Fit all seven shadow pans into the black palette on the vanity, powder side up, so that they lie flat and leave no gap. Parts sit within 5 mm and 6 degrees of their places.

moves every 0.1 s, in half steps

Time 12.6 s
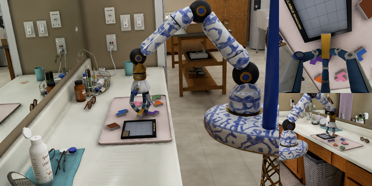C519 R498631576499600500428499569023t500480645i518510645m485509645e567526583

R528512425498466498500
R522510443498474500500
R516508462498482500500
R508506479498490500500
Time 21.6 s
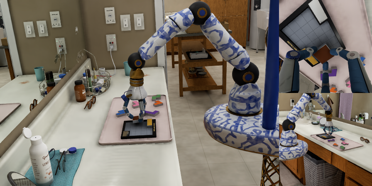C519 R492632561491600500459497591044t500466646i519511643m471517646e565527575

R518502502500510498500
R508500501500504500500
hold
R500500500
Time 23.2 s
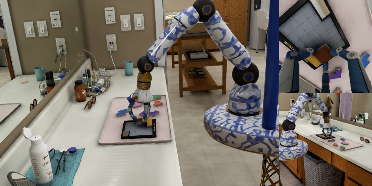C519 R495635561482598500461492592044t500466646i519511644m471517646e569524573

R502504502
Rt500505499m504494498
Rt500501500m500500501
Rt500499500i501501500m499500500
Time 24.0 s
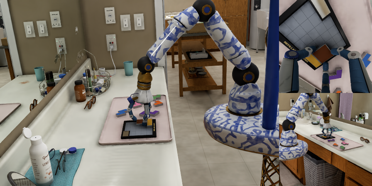C519 R495636561482598501461492592050t500462646i522513644m469518646e569524573

Rt500497500m495502500
Rt500500501m495502500
Rt500501500
hold
Rt500501500m498501501
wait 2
R500498500
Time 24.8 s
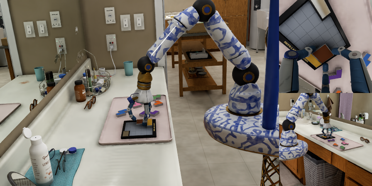C519 R495636561482598501461492592054t500462647i524514644m465520646e569524573

R500492500
R500486500m499500500
R500484502i507504502m502499500
R503484506t500499500i508504502
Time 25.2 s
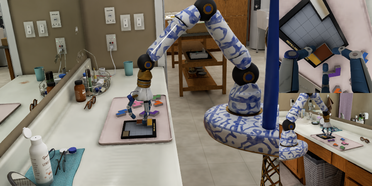C519 R495633561482598501461492592057t500462647i527516645m465520647e570524574

R503484512i508504502m502499500
R506488516
R504494516
hold
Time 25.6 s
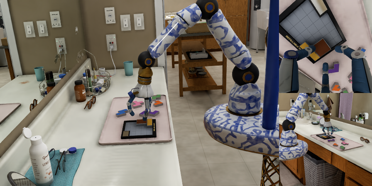C519 R496631564482598500461492592061t500461647i532519646m466520647e572522575

hold
hold
Rt500498501i503502501m498501501
Rt500487503i512507503m489506503
Rt500474503i525514503m476514503
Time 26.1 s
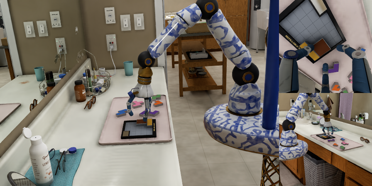C519 R496631564482598501461492592078t500453649i540523649m459523649e572522575

Rt500468500i529517500m470517499
R502500502t500473498i526515497m474515497
hold
Rt500490497
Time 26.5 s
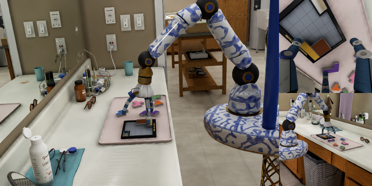C519 R496631565482598501461492592142t500421648i569540647m430541647e572522575

hold
Rt500498499
Rt500511500i495497500m505497500
R500498504500500502500t500514501i490494500m510494500
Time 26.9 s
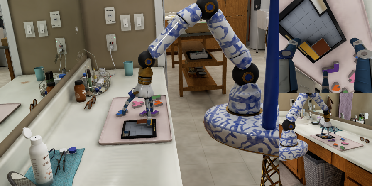C519 R496631565482598501461492592138t500424647i567539647m432539647e572522575

R503496510500498504500t500512500i490494500m509495499
R506494517501496506500t500507499i491495499m508495499
R506492523501496508500t500505500i491495500m509495500
R507492531501496510500t500504500i490494500m510494500
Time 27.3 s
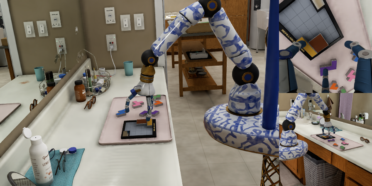C519 R497630569477597501459490591112t500435647i554532647m444532647e575521576

R510490537501494512500t500505500i489494500m510494500
R512490539501492514500t500506500i490494500m510494500
R512490541503494514500t500507500i490494500m510494500
R512490543505494514500t500508500i490494497m510494499
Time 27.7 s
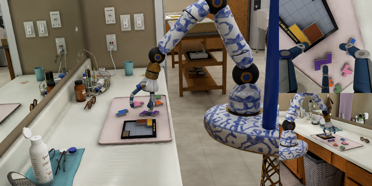C519 R499627578467594501456483588088t500443647i542524647m457525647e582518579

R510490543506494516500t500509500i490494493m510494495
R510488543508494515500t500509500i490494489m510494491
R512490543507494513500t500508500i489494489m511494488
R510492543507494513500t500510495i491495493m510494491
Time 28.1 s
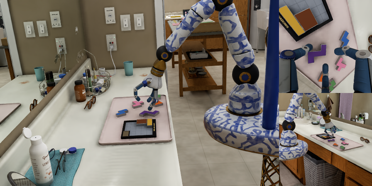C519 R501625587456590504455474585058t500454647i528516634m471516636e588516580

R510494543509494511500t500512491i496498497m503498495
R510496541511494509500t500512488i498499499m503499498
R510498541509496507500t500512490m502499499
R510498543508496503500t500505499i497498498m504498498
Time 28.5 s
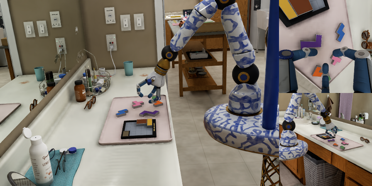C519 R503624597450586509453465581042t500470634i525514633m475514633e592515582

R510498543508494499500t500495504i499499500m501499500
R510500543510494497500t500498499
R510502543508496495500t500502496
R510504543507496491500t500505496
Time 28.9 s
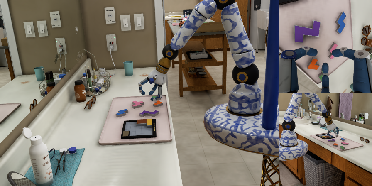C519 R505625606452587512449462577042t500469633i524514633m476514633e592515584

R508504543505494487500t500500499i499500499m501500499
R508506543505494485500t500502499i496498498m504498498
R508506543502496484500t500502500i500501500m500501500
R508506543500494482500i501501501m499501501
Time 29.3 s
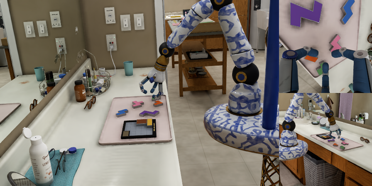C519 R507626616462592513442466574038t500472633i522513632m477513632e590516588

R508508543500494480500i502501501m498501501
R509508545498494478500
R508508543496494478500
R508510543496494478500e476520541
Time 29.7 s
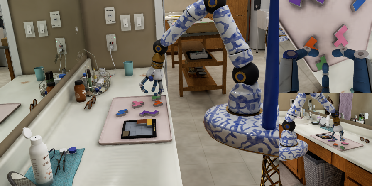C519 R509628625477597509433477571040t500472633i524514633m476514632e585519595

R508514543496494478500
R506520544494494479500
R506524542494494481500
R508526539494494484500
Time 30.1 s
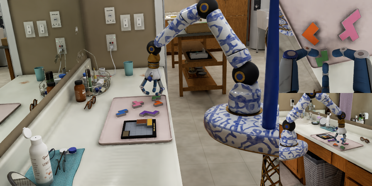C519 R511633635491600504428491568040t500472633i524514633m476514632e579525604

R508524535495494486500
R505522528495494488500
R502518520495496492500
R503512512497498494500
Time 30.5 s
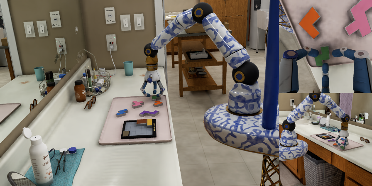C519 R512637640499600500425499566040t500472633i524514633m476514632e575531610

R503506506
R500502502
hold
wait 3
R498506502
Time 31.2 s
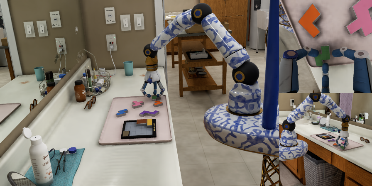C519 R513638641500600500425500566040t500472633i524514633m476514632e574532611

R498510504
R498514504
R500514504t500504500i498499500m502499500
R500512502t500506500i496497500m507496500
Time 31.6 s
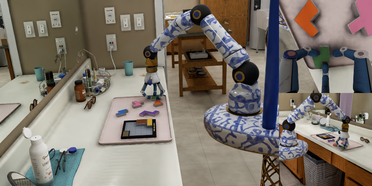C519 R512641641500600500425500566038t500473633i523514633m476514632e573533612

R500508500m508495500
Rt500499500i496497500m504497500
Ri496498500m499500500
Ri496498500
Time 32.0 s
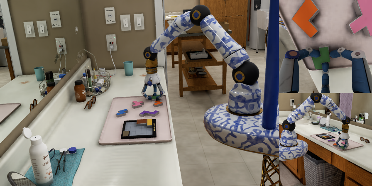C519 R512642642500600500425500566030t500475633i519510633m481511633e573533612

Rt500502499i498499499m503498499
Rt500504498i497498497m507496497
Ri498499498m506497498
Ri497499498m505497497
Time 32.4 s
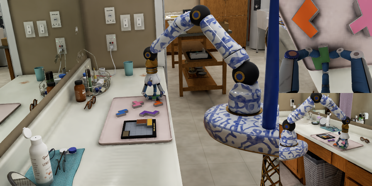C519 R512642641500600500425500566027t500476632i517509632m482511632e573533612

hold
hold
R500492500
R500486500
R500476496
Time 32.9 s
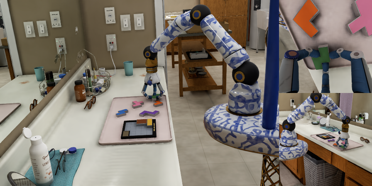C519 R512640641500600500425500566027t500476632i517510631m482511632e573533612

R499470490500496500500
R497468474500488500500
R495472456500482500500
R491480433500472500500
